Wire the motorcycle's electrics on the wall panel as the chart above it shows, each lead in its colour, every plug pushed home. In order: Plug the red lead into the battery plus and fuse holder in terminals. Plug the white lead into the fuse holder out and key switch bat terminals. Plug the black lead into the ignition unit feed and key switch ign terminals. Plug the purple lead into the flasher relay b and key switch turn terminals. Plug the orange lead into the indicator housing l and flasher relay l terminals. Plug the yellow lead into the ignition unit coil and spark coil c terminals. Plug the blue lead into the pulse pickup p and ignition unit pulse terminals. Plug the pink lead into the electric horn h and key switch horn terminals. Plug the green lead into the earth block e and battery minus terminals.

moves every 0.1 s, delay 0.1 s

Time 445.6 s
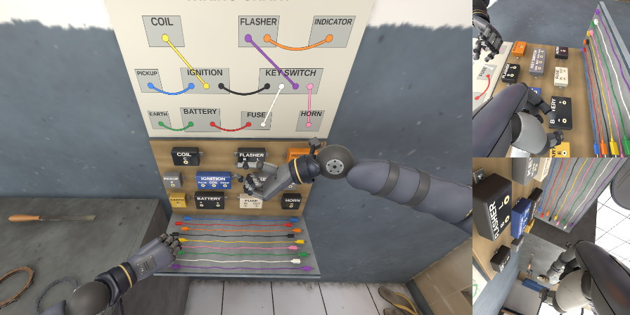C539 R502585343406486533482598488010t515529625i515564626m506543574r490540566l478539559e617569286 L450642323503562578409534476009t515470625i515436626m506456574r490459566l479461560e377602220 E500539

R528545495456531528500e515525466
R530545492457530528500e514519466
R532544489459529527500e513513467
R533543485462528525500e512509468
R533541483464527524500e511505470
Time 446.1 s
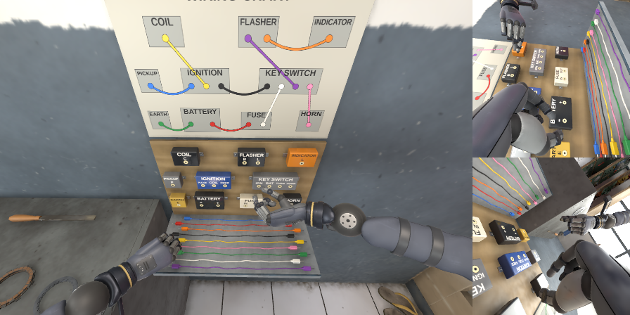C539 R518610342448498585423544454010t515529625i515564626m506543574r490540566l478539559e625580269 L450642323503562578409534476009t515470625i515436626m506456574r490459566l479461560e377602220 E500539

R532538481467526523500e509503472
R531536479469526523500
R530533478473524520500
R527527479478521517500
R524523481481519515500
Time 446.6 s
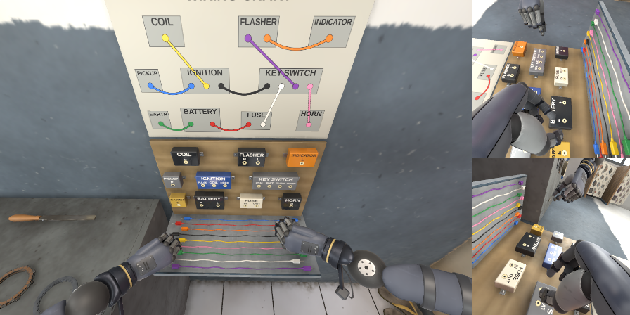C539 R537631332484538591401488487010t515529625i515564626m506543574r490540566l478539559e630581254 L450642323503562578409534476009t515470625i515436626m506456574r490459566l479461560e377602220 E500539

R520519483485516513500
R517515485488513510500
R513511488491511507500
R510508492493508505500
R506505495496504503500
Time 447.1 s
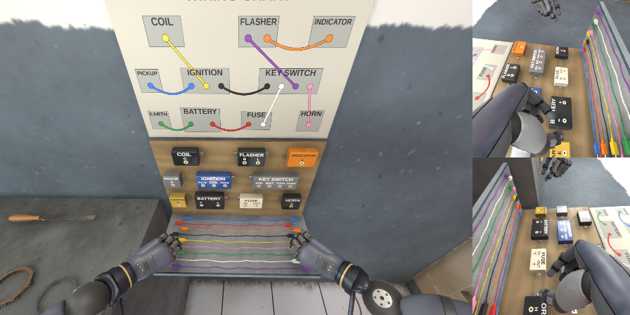C539 R547641323497560580408468521010t515529625i515564626m506543574r490540566l478539559e633579247 L450642323503562578409534476009t515470625i515436626m506456574r490459566l479461560e377602220 E500539

hold
hold
hold
R499501502500503500500 L500501502499498501500
R499502505499505500500 L499502505497496503500
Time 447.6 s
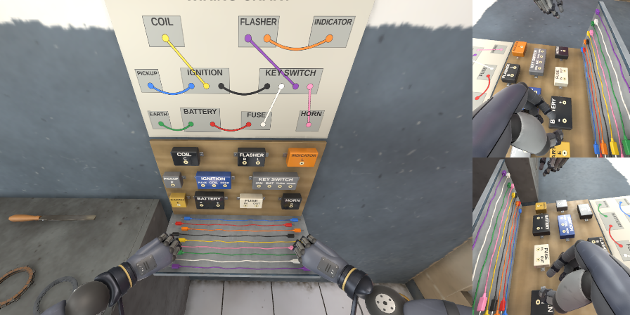C539 R549642322499562578409466526010t515529625i515564626m506543574r490540566l478539559e633579246 L449642323502562578409534476009t515470625i515436626m506456574r490459566l479461560e377602220 E500539

R499505509497509499500 L499504509496493505500
R500507512496512499500e493512513 L498507513494490507500
R500508513496514499500 L498509515493488509500
R501509515496515498500 L497509516493488510500
R500511516495515498500 L497509516493487509500
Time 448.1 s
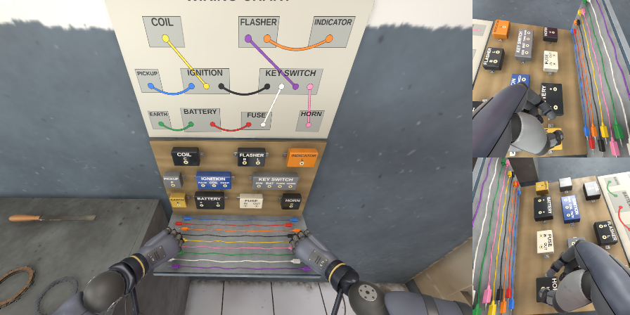C539 R550646327515567573416469545010t515529625i515564626m506543574r490540566l478539559e630585251 L448646329483569570411520459009t515470625i515436626m506456574r490459566l479461560e385612221 E500539

R500511517495515498500 L496510518493486508500
R500512520496515499500 L496512520492486506500
R500513522496514499500 L496514522492486505500
R500515524496514498500 L497515524493485505500
R501516525496514498500e478518521 L496516526494485504500
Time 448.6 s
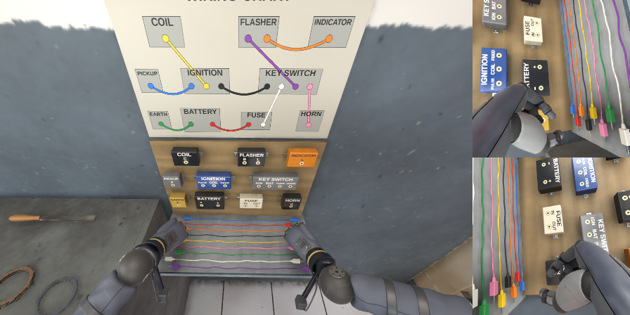C539 R550653337535572560431476568010t515529625i515564626m506543574r490540566l478539559e622596259 L445653338458574553423502436009t515470625i515436626m506456574r490459566l479461560e402625231 E500539

R501517526495514499500e477517522 L495518527497485501500
R501519528495514499500e475517522 L494519529499485499500
R500520530496514499500e472517521 L494521530502484497500
R501521531496513499500 L494521531504484496500
R501520531497512499500 L494521529506486495500
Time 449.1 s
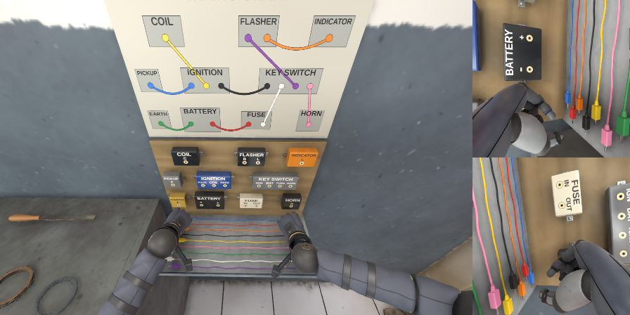C539 R552663352550575543450484585010t515529625i515564626m506543574r490540566l478539559e609605270 L441663353446576536445500417009t515470625i515436626m506456574r490459566l479461560e420633243 E500539

R501518528497511499500 L494519526507488496500e515500517
R500514520498508499500 L496515519506491497500e505498515
R500508513499505499500 L497509513505494497500e502498510
R500504505 L499504506503497498500e502499505
hold
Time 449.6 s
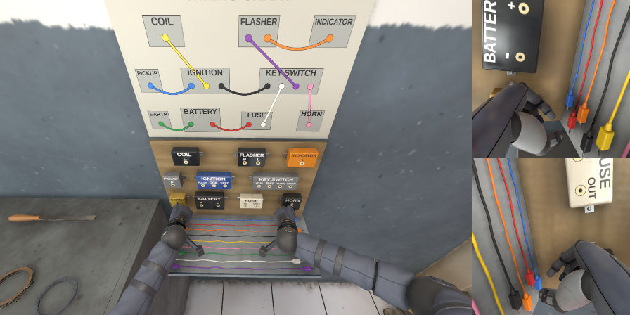C539 R552671362557576531464489593010t515529625i515564626m506543574r490540566l478539559e596610278 L439671364445577533461511409009t515470625i515436626m506456574r490459566l479461560e429633250 E500539

R501500500
L500500500
hold
hold
R500504502 L500504501
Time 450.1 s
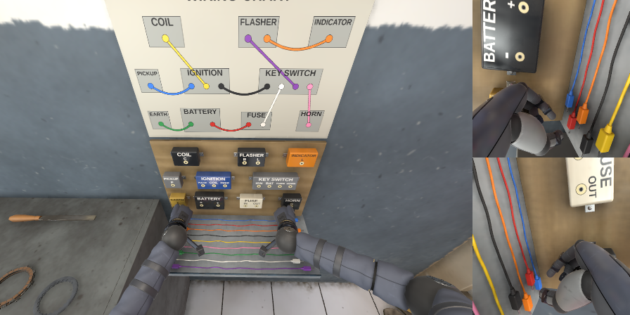C539 R552671363557576532463489592010t515529625i515564626m506543574r490540566l478539559e595611278 L439671364445576533461512409009t515470625i515436626m506456574r490459566l479461560e429633251 E500539

R500509504 L500509503e496498505
R499515505 L500515505e493497509
R499518505 L500518506e497498509
R500516504 L500517504e500498507
R500512502r500500501 L501512502e499498505
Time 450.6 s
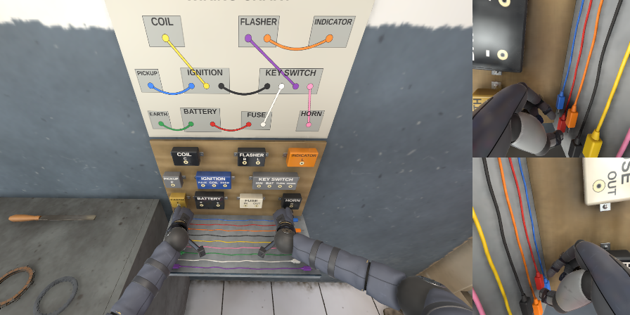C539 R552677365557576532463489592010t515529625i515564626m506543574r490540566l478539559e592612279 L439678366445576533461512409009t515470625i515436626m506456574r490459566l479461560e427632254 E500539

R501507500 L500506500e498499503
L500503499
hold
R500501501t502500500
Lt502501500
Rt502505500i500495500 Lt502496500i500504500
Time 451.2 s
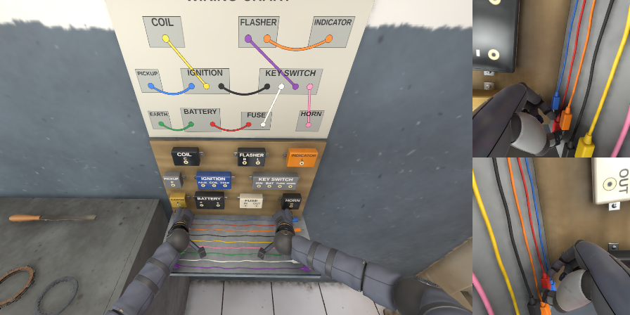C539 R552680365557576532463489592009t513530624i515564626m506543574r490540566l478539559e590613279 L439679367445576534461512409009t513470624i515436625m506456574r490459566l479461560e427631255 E500539

Ri501494500 Lt502495500i501505500
Rt502506500i501494500 Li501505500
Rt502505500i501494500 Lt502495500i501505500
Rt502504499i501496499r500500499 Lt502497499i500503499
Rt502509497i501491496m500500498r500500498l501501498 Lt503492497i501508497m500500498r500500498l500500499
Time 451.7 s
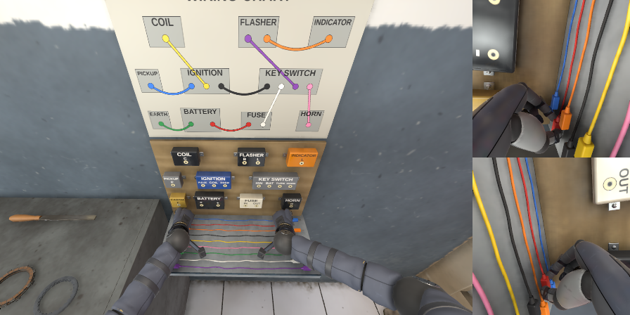C539 R552680365557576532463489592003t514533625i516559626m506543574r490540566l478539559e590613279 L439679367445576534461512409004t513467625i516440626m506456574r490459566l479461560e427631255 E500539

Rt502514495i502486494m500500497r500500497 Lt503487495i502512495m500500497r500500497l501500497
Rt503513496i502489496m500500497r500500497l501501497 Lt504485495i502512495m500500497
Rt503508498i501495499m500500497r500500497 Lm500500497r500500497l501499497
Rt503506498i501496499m500500497r500500497l500500498 Li501511496m500500497r500500497l501500497
Rm500500497r500500497l500500498 Lt503489497i501509497m500500497l500500498
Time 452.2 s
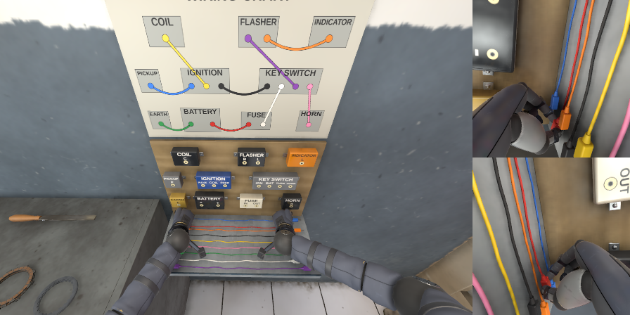C539 R552680365557576532463489592001t513534624i517557625m506544571r490540563l479540556e590613279 L439680366445576534461512409001t513465624i517443624m506456571r490460563l479461556e427631255 E500539

Ri500495498m500500497r500500497l500500498 Lt503493499i500504499m500500497r500500497l500500498
Rm500500497r500501498l500501498 Lt503494499m500500497l500499498
R500500500 L500500500t504492498i501507498m500500497r499499497
R499496499 L500496499t504490497i501509497m500500497l500499498
R499491497m500501499r500501499l500500499 L500492497t504492498i501507498m500500497
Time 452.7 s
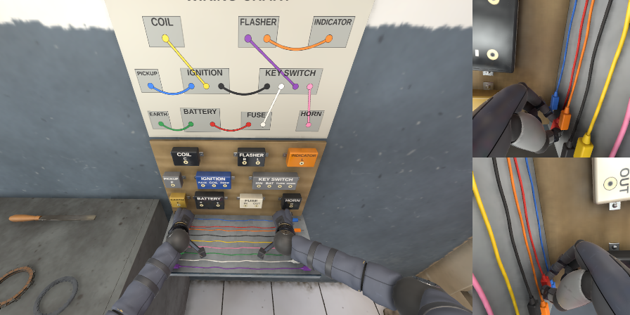C539 R552680365557576532463489592002t514534624i516557625m507544566r490541559l478541553e590613279 L439680366445576533461512409001t513465624i516442625m506456566r490459559l479460553e427631255 E500539

R499485491501499501500 L500485491500501500500t502495499i500504499m500499498r500499499l500499499
R499481481501497501500 L501481482500503500500i501504499
R499482467501494501500 L500481468501505499500t501494498m500500501r500499500
R499485456501492502500t501507498e532491478 L500485455502508498500t501493498i501505498l500500501
R499488447502491502500t501509498i501493498m500500499r499501499e534489474 L499487447502509497500t501492498i501507498
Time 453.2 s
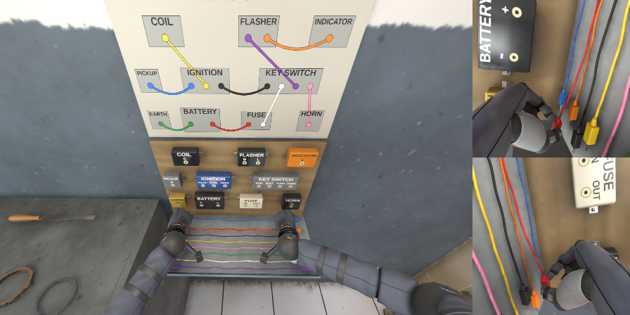C539 R551672357554576535459487590002t515534624i516558625m507545566r490542558l478541553e598611274 L439672358447577536457512410002t514466624i516442625m507455564r490458557l478459552e421632247 E500539

R499488444502490502500t501510497i501492497m500500498r499501498l500501499 L499488445502510497500t502491497i501508497m500500499r500499499l500500499
R497489446502489503500t502511497i502490497 L500489447502511497500t502489497i501510497
R494489451502488503500t502513496i502489496m500500498 L504488450502513497500t502488496i501511496
R486489461502486503500t502514496i502488496 L512488460502514497500t502487496i502512496m500500499
R476489472502484504500t502514495 L521489472502516496500
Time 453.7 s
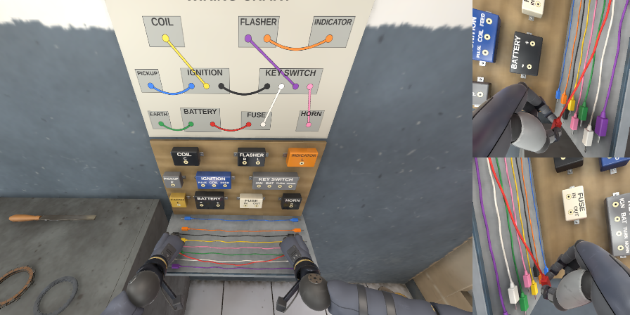C539 R550666330543577548443481580001t514535624i516557625m507545564r489543557l478542552e614605260 L441666331459577549441519421001t514465624i516443625m507455564r490457556l478459551e403625222 E500539

R465491487502483505500e501498501 L532492486502517495500t502486496i502513496
R457494498503482505500l500500499e493503510 L539494498503518495500
R455495508503482505500t503512496i502489496e489505516 L542495507503518495500
R457495513503482504500t503513496i502487495 L540494512503519495500
R462492518503481505500 L536492518503519495500
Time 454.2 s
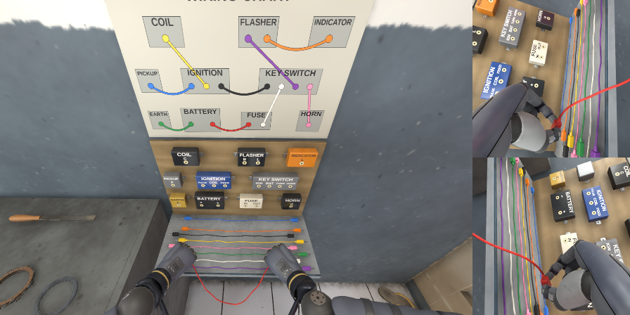C539 R530661324519577561423473558001t514535624i516557625m507545563r489543556l478542551e614605261 L459661325483577562422527444001t513465624i516443625m507455563r490457556l478459551e395621223 E500539

R467490522503481505500l501500500 L531490522503518495500
R473489527503482505500i502488496 L527490526502518495500
R477490530503482505500 L523491530502518495500
R484493535503483505500 L516493536503517495500
R490495540502484505500 L509495540503516496500
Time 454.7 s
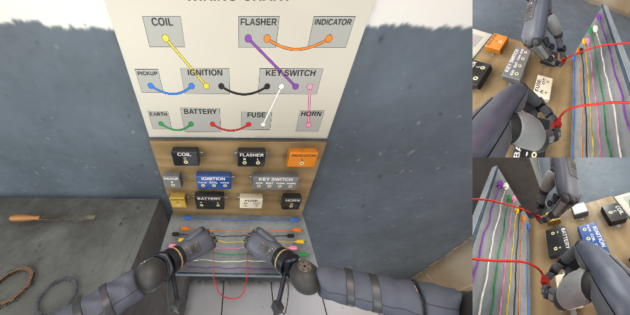C539 R512656337491573568411463528001t514535624i516557625m507545563r489543556l478542551e609604271 L476656337511574567411537474001t513465624i516443625m507455563r490457556l478459551e389614249 E500539

R496496542502485504500 L503496543502515496500
R500497540502487503500 L499497543502513496500
R502499531502490503500 L498497534501510497500
R501499520501493502500 L499498522501507499500t504488496i502510496
R500499508 L499498510t503492498i501506498r500500499
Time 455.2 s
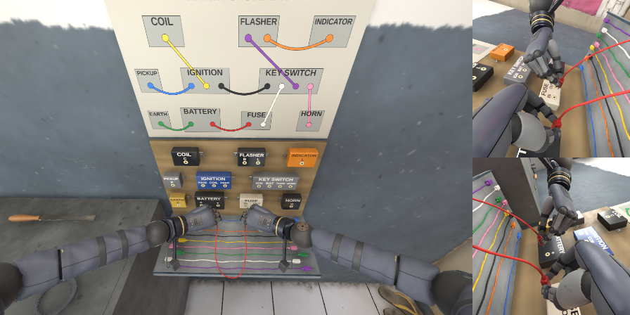C539 R509654356470569566410457504001t514535624i516557625m507545563r489543556l478542551e603604278 L480655356532569564410544498001t513465624i516443625m507455563r490457556l478459551e389595279 E500539

Rt502509497i501492497r500501499 L499499502500501500500t503494498i501504498r499500500l501500501
Rt502506499i500496499 Lm500500501r500500501
Rm500500501r500500501l500500501 Lm500500502
Rm500500502 Ll500500501
Rt502506498l501499502
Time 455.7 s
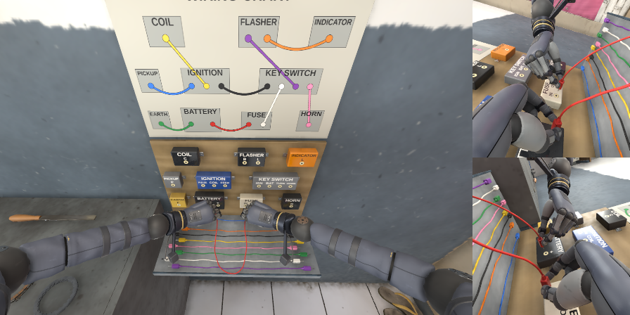C539 R509654359467569565410456501002t514535624i516558626m507545563r490543556l478542551e602604279 L479654359534569564410544501002t514465624i516442625m507455564r490457557l479459552e391592283 E500539

L501500500
L502500500
hold
hold
hold
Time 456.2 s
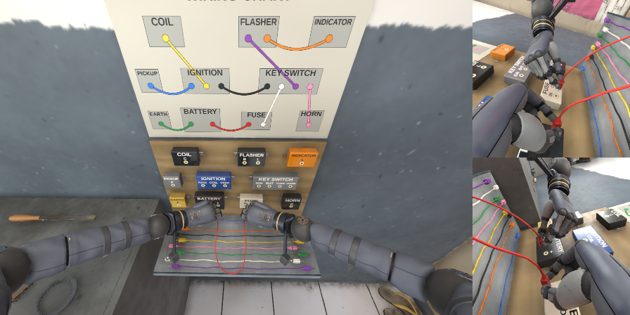C539 R509654359468569565410456501002t514535624i516558626m507545565r490543558l479541552e602604279 L480654359534569564410544501002t514465624i516442625m507455565r490457557l478459552e391592283 E500539

R500500504502495500500 L500499503501503500500
R501500507503490500500 L500499506502506500500
R501501507504489500500 L499500507503507500500
R501500505504489500500e492506501 L499501505503506500500
R500500502502493500500 L499500503501504500500
